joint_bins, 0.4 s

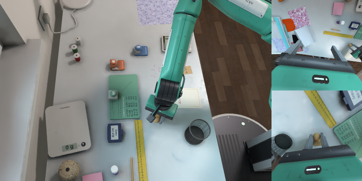R joints 107 29 -123 108 -85 53 -169, 553 -90 796, 8 15 -99, 89 -45 0, 26. L joints 116 42 -101 85 108 -98 42, 637 273 1059, 0 0 -100, 0 -100 0, 110. Torso joints 518. Camera 687 217 1694, -5 -44 -90, -100 6 3

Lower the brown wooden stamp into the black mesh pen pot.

130 146 128 143 121 132 127 60 128 128 128 128 128 128 128 255 128
